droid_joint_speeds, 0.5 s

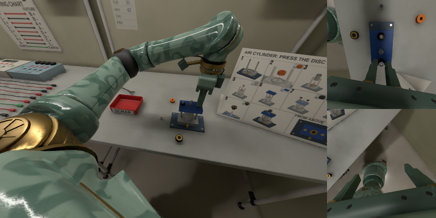R joints 146 45 -102 100 -104 129 -171, 464 -227 263, 0 0 -100, 0 -100 0, 110. L joints 104 35 -72 101 148 -139 -132, 511 162 131, 0 1 -100, 95 31 0, 20. Torso joints 218. Base. Head 42 44. Camera 182 55 395, 54 48 -69, 67 -75 0

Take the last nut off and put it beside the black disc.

[0.00, 0.00, 0.00, 0.00, 0.00, 0.00, 0.00, 0.00, 0.08, 0.01, -0.11, -0.02, -0.04, 0.14, 0.34, 1.00, 0.000, 0.000, 0.000, 0.000, 0.00, 0.00]
